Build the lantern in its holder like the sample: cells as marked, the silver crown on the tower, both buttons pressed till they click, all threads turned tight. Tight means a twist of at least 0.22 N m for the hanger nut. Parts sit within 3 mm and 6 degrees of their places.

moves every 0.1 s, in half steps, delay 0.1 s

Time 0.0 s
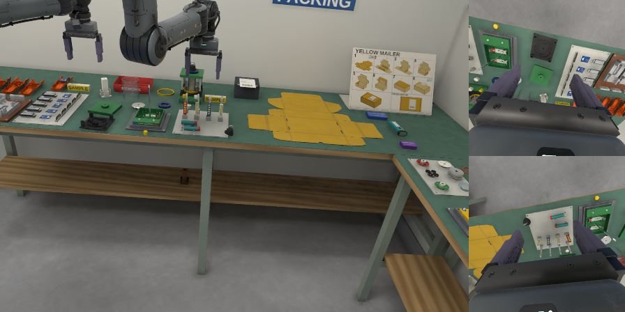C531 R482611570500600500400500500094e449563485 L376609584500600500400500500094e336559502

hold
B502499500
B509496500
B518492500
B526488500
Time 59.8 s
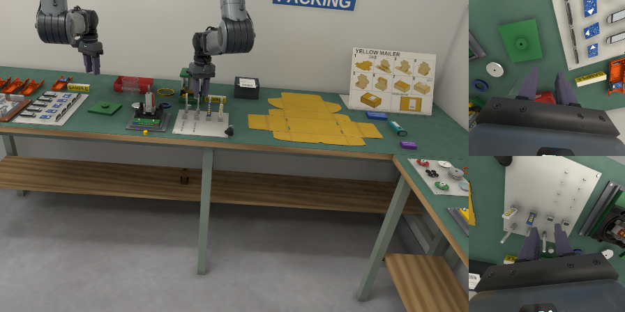C531 R481646610499600500405499469030e503563527 L362640636500600500413500550034e370573547

R537506497499556498500
R523506499499536498500
R511504501500518500500
R502502501
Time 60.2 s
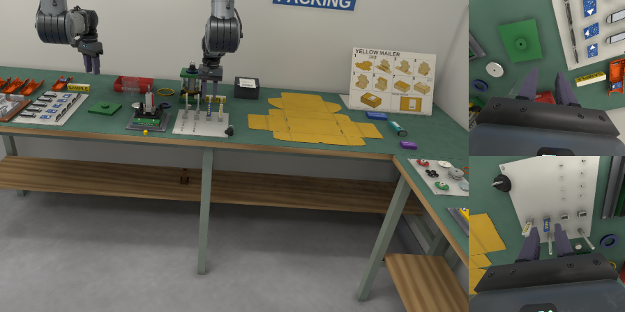C531 R487647610500600500400500500030e495563525 L362640636500600500413500550034e370573547

hold
hold
R500524500
R499548498
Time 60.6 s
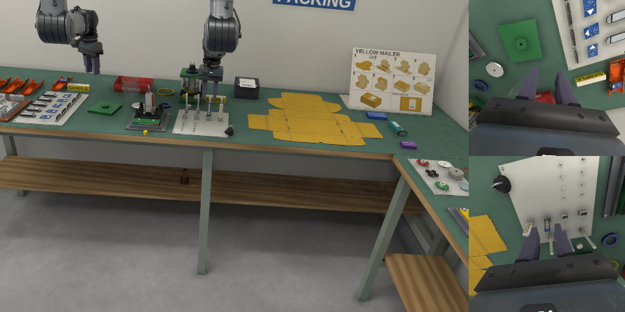C531 R487650610499600500400499500030e496563525 L362640636500600500413500550034e370573547

R501550498
R501542498
R500524500
R500506500502500499470
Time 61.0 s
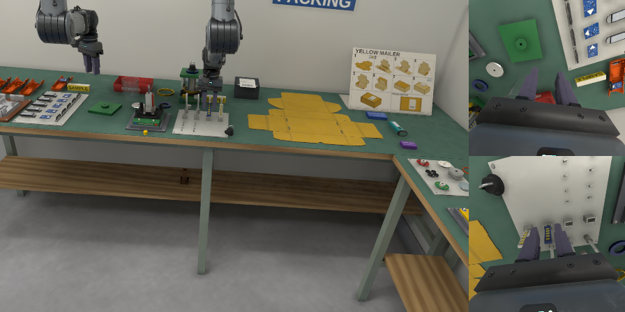C531 R487659609500600500400500500030e497565528 L362640636500600500413500550034e370573547

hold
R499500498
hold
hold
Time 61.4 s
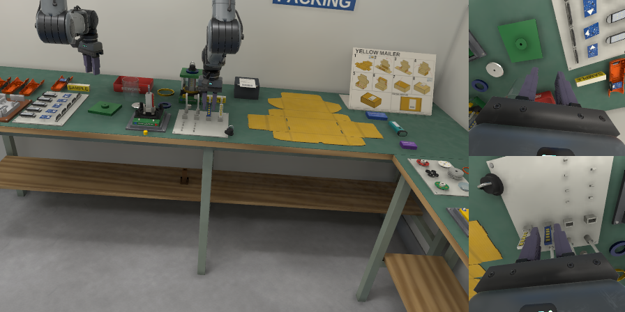C531 R487659609500600500400500500014e498565528 L362640636500600500413500550034e370573547

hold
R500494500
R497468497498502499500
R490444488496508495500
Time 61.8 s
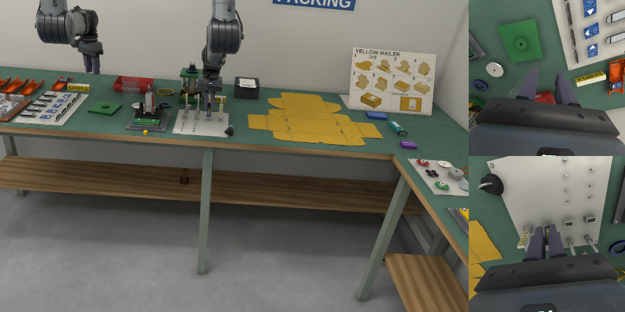C531 R487655609500600500400500501013e498564527 L362640636500600500413500550034e370573547

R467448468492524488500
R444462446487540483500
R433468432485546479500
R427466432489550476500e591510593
